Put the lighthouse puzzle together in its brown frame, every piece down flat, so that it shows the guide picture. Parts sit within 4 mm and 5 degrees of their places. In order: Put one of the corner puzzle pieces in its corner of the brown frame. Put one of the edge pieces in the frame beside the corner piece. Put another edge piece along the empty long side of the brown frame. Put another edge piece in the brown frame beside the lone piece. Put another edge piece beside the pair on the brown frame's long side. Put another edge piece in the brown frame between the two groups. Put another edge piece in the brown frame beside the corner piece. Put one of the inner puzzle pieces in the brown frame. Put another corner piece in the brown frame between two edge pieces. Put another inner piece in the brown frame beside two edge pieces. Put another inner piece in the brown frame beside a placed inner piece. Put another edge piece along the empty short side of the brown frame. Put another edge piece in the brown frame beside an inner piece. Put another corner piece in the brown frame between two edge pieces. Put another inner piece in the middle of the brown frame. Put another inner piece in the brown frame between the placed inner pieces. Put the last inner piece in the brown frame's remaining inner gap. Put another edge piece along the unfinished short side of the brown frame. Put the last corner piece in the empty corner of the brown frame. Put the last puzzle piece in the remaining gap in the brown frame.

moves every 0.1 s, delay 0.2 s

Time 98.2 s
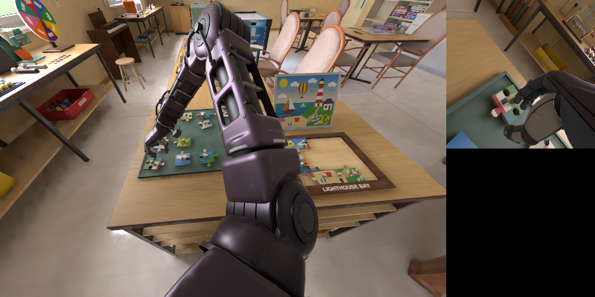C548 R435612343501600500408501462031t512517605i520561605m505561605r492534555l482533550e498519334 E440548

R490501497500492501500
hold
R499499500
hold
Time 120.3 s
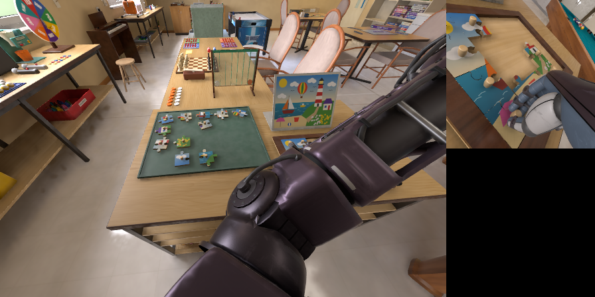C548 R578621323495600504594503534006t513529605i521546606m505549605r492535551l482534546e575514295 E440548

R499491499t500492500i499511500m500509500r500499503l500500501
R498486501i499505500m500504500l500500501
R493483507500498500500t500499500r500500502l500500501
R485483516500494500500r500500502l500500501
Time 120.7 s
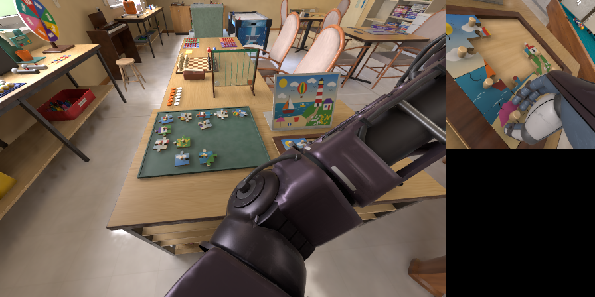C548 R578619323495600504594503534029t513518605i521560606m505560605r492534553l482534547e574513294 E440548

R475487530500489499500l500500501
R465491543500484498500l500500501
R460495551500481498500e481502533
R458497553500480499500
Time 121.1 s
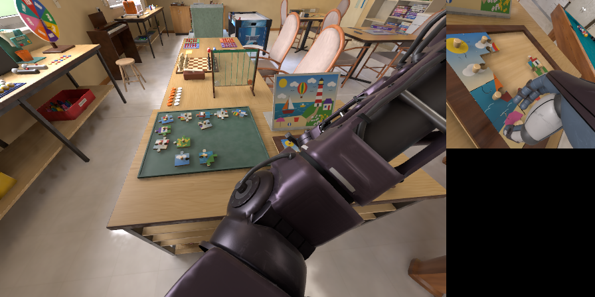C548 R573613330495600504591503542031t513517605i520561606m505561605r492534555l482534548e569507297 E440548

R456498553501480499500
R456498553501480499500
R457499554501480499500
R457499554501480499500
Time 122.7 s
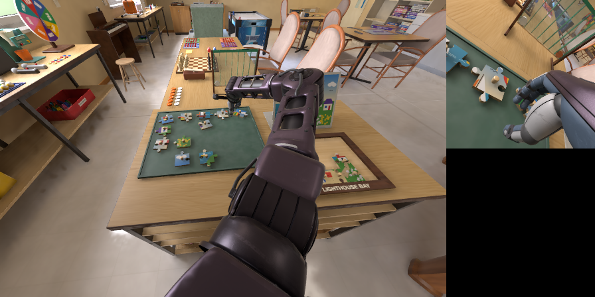C548 R507611413499600501507499600031t513517605i520561606m505561605r492534555l482534549e547550337 E440548

R478505521501491498500e452520509
R485503513501494499500
R494501506501497499500
hold
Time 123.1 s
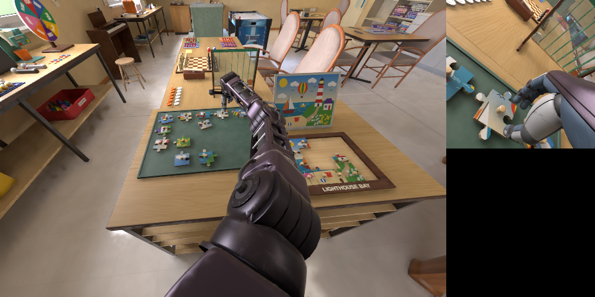C548 R499612424499600499493501600031t513517605i520561606m505561605r492534555l482534549e530573340 E440548

hold
hold
hold
hold
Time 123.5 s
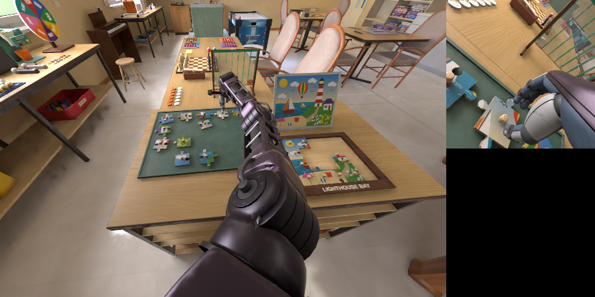C548 R498613426500600500490500600031t513517605i520561606m505561605r492534555l482534549e526573341 E440548

R500499498
R501499497
hold
hold
hold
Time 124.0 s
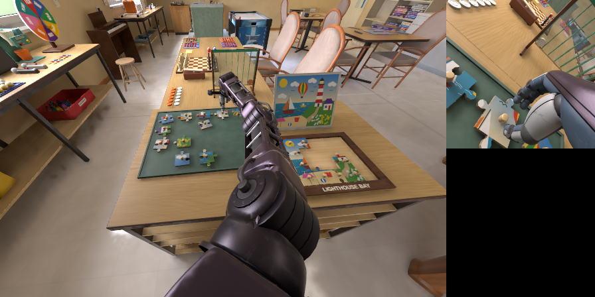C548 R498613426500600500490500600031t513517605i520561606m505561605r492534555l482534549e526573340 E440548

R499505499t500506500i500494500m500495500l501499501
R498511500
R498515500t500505500i500493500m500495500
R499515499t500505500i500493500m500494500
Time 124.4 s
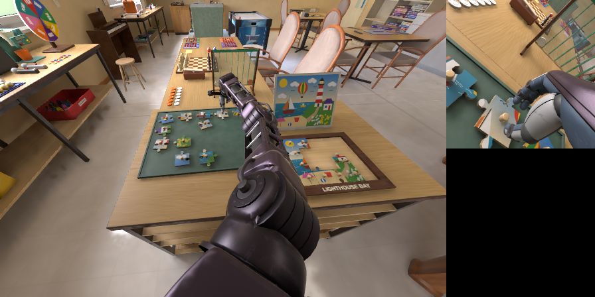C548 R498614426500600500490500600026t513520605i520558606m505559605r492534556l482533550e526573340 E440548

R500513498t500504500i500493500m500495500
R500508498t500505500i500493500m500494500
R500503499t500505500i500493500m500494500
R500501499t500505500i500493500m500494500
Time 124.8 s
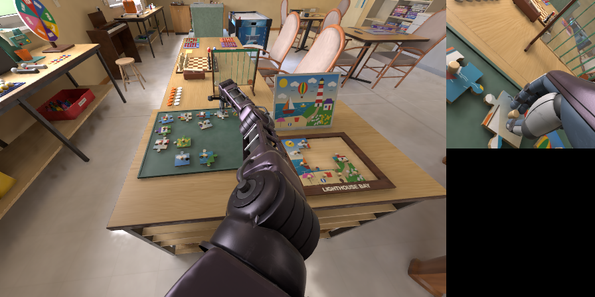C548 R497620426500600500490500600012t513526605i520550606m505552606r492534556l482533550e525575340 E440548

Rt500505500m500494500
Rt500504499m500498499
Rt500506498i499498499m500498498r500500498l500500498
Ri499499499
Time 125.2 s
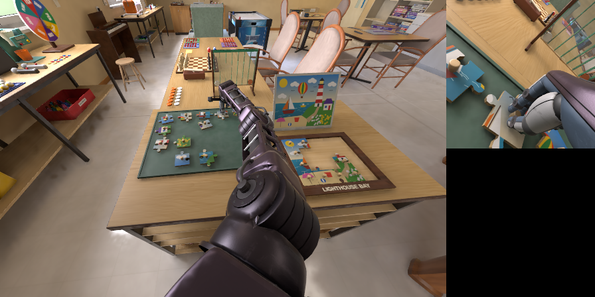C548 R497621427500600500490500600004t513528605i521544606m505547607r492534556l482533550e524576340 E440548

Rt501505498r500500497l500500498
R500495498l500500498
R500489498
R499483496
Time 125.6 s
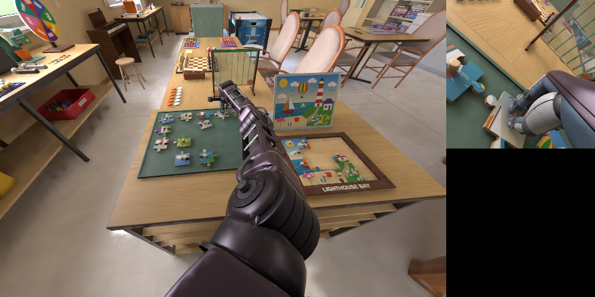C548 R497621426500600500490500600004t512528605i520542606m505548605r492534553l482533548e524576340 E440548

R496478491500499500500i500501500m500497499r500501499l500501499
R492479482500497500500
R487483473500496501500
R483489466500495500500
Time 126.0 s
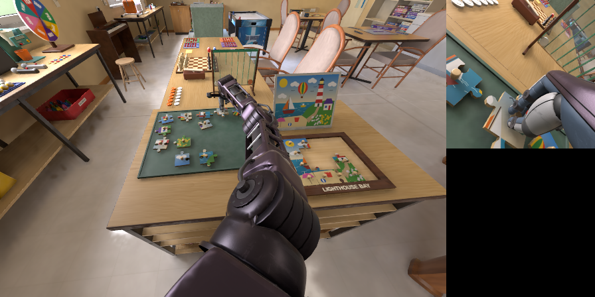C548 R496614424500600500489500599004t512528605i520542605m506548605r492534552l482534546e527574340 E440548

R481493462500495500500
R480496460499495500500
R481498460499494501500
R481499461499494501500
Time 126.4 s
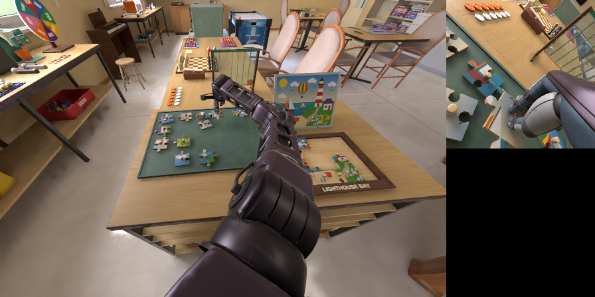C548 R489610411500600501483499598004t512528605i520542605m506547605r492534551l482534546e539572338 E440548

R480499460499494500500
R480499461499495500500
R480499461499494500500
R481499461500494501500
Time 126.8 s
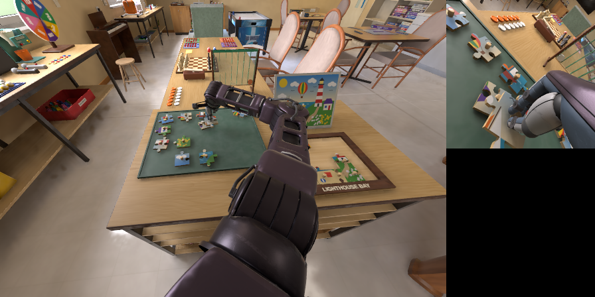C548 R482610395500600501475500597004t512528605i520542605m506547605r492534551l482534546e545567336 E440548

R481499461500494500500e502495500
R480499461499495500500e499491502
R480499462499495500500e496493503
R481500462499494500500e495503502
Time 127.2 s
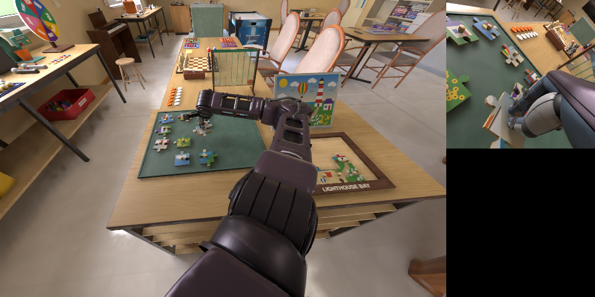C548 R474609379500600501467499594004t512528605i520542606m506547605r492534551l482534546e547565336 E440548

R481500462500494500500e492509502
R482500464500495500500e491512502
R483500467500496500500e489504504
R484501470499496500500e489493506
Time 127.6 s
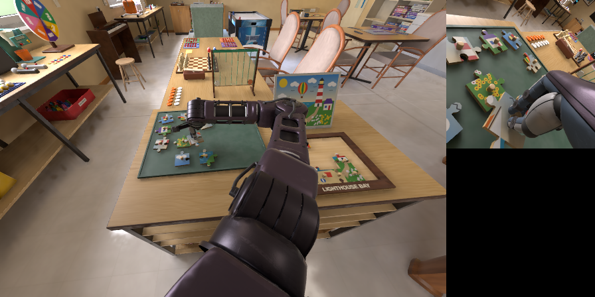C548 R466609364500600501460499592004t512528605i520542606m506548605r492534551l482534546e545565337 E440548

R486499474499496500500e489485507
R488499476499496500500e488484506
R489500477499497500500e488485506
R489501477500497501500e487484506
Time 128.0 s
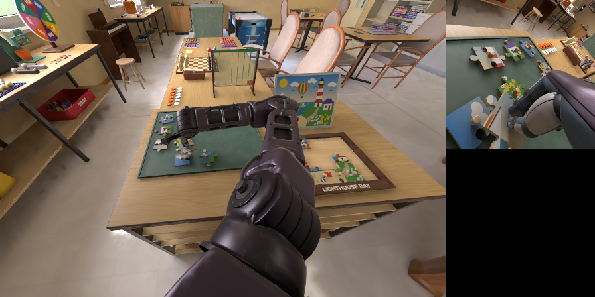C548 R460609352500600500455500589004t512528605i520542606m506548605r492534551l482534546e540564339 E440548

R488501475500496500500e483482507
R487500473499496500500e479481507
R487500473499496500500e476482506
R486500472500496500500
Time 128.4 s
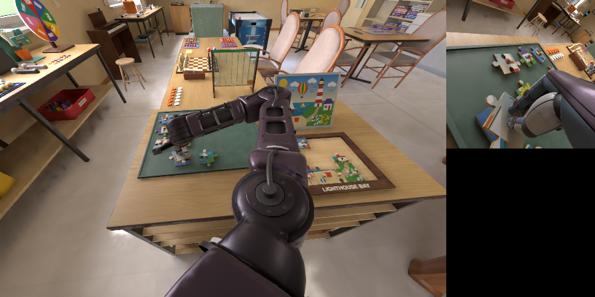C548 R456610342500600500450500587004t513528605i520542606m506548605r492534551l482534546e533558342 E440548

R488501474500496500500
R491503481
R495503489500499499500e486487501
Re492491500
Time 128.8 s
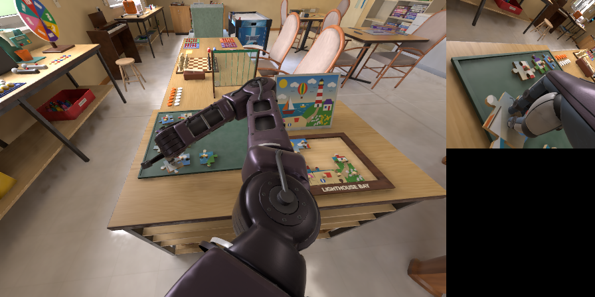C548 R451611332499600500446500584004t513528605i520543606m506548605r492534551l482534546e523553344 E440548

hold
hold
hold
hold
hold
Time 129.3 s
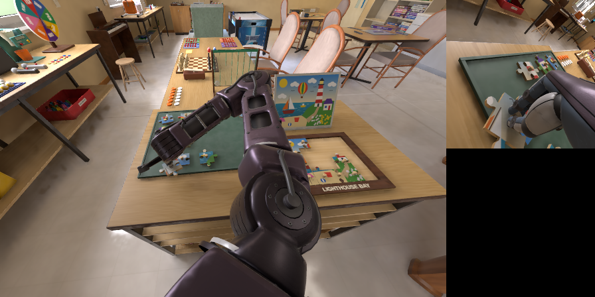C548 R450611330500600500446500584004t513528605i520542605m506548606r492534551l482534546e519549344 E440548

R499500499t500506498m499497498r500500499
hold
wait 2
B498498497
B490491488
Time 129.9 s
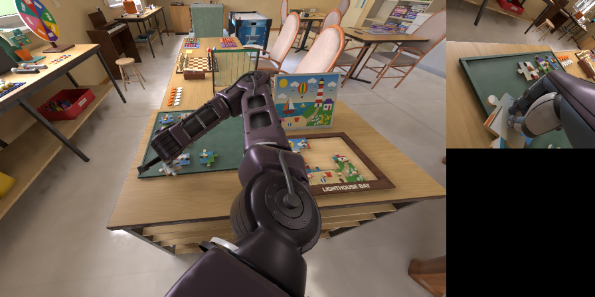C548 R450611330500600500446500584003t513529604i520542606m505548605r492534551l482534546e519549344 E440548

Rt499505499 B479481474
R504498499500500501500 B469472462
B461466453
B457463448
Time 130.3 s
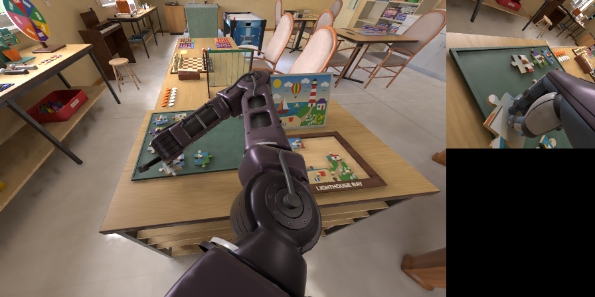C548 R451611330501600500446500584003t513530604i520542606m505548605r492534551l482534546e522549344 E440548

B459464450
R498500498 B463468455
B471475464
B481484476
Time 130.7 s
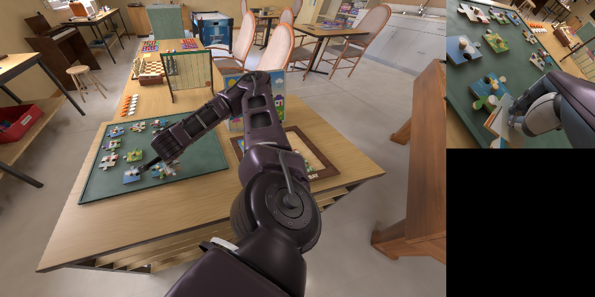C548 R449611330500600500446500584003t513530604i520542606m505548605r492534551l482534546e518549344 E440548

B492492490
B494491490
B488481479
B479469466
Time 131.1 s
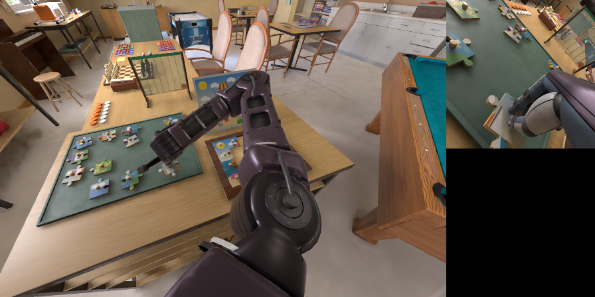C548 R449611330500600500445500584003t513530604i520542606m505548605r492534551l482534546e517549344 E440548

Rt498504499 B473459456
B469454449
B468453448
B470457453
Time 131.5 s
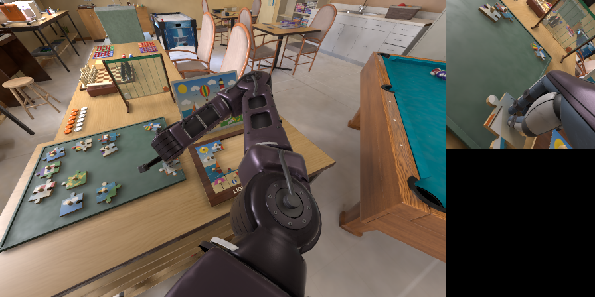C548 R450611330500600500446500584003t513530604i520542606m505548605r492534551l482534546e520549344 E440548

B476466462
B484477474
B493489488
hold
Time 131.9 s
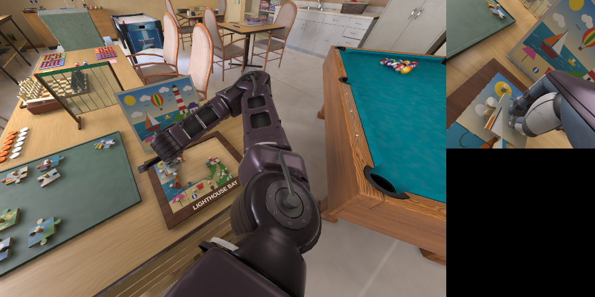C548 R449611330500600500446500584003t512529605i520542606m505549605r492534551l482534546e518549343 E440548

hold
hold
hold
hold
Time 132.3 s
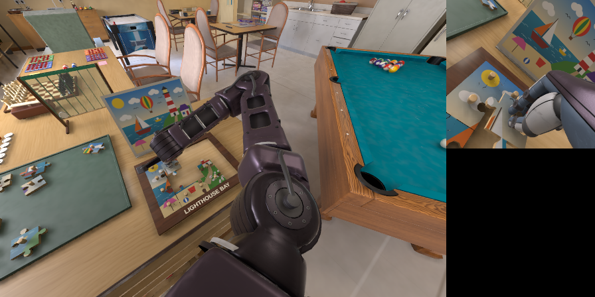C548 R449611330500600500445500584003t512529605i520542606m505549605r492534551l482534546e519549344 E440548

hold
hold
R500501499
R500503499500500501500t500505499
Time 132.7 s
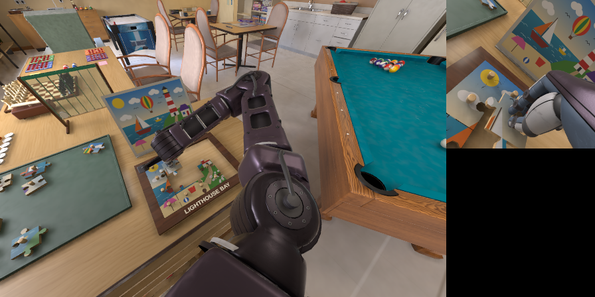C548 R449611330500600500446500584003t512529605i520542606m505549605r492534551l482534546e519549344 E440548

R500505498500501502500
R499505498500501503500
R499505498
R499505498500500502500
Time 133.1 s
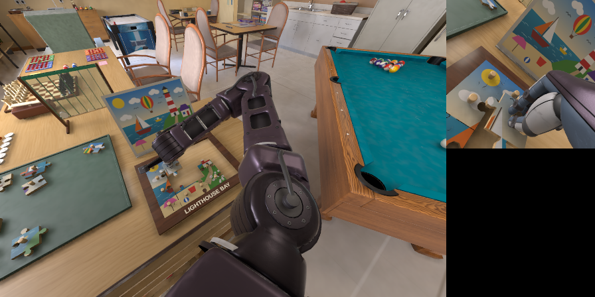C548 R449612330499600500446499584003t512529605i520542606m505549605r492534551l482534546e519550344 E440548

R499506499500500502500
R500506499
R500506499
R500505499501501501500
